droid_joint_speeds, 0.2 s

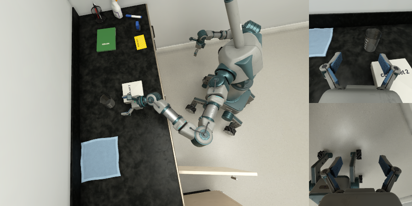R joints 40 37 -31 125 39 -108 46, 430 -219 421, 0 0 -100, 0 -100 0, 96. L joints 85 105 -46 114 46 -54 -117, 567 638 830, 75 51 -42, 55 -84 -2, 96. Torso joints 22. Base. Camera 184 747 1762, 23 -23 -95, -84 -53 -8

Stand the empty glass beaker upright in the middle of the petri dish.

[0.00, 0.00, 0.00, 0.00, 0.00, 0.00, 0.00, 0.00, 0.00, 0.00, 0.00, 0.00, 0.00, 0.00, 0.00, 0.00, 0.000, 0.064, 0.011, -0.21]
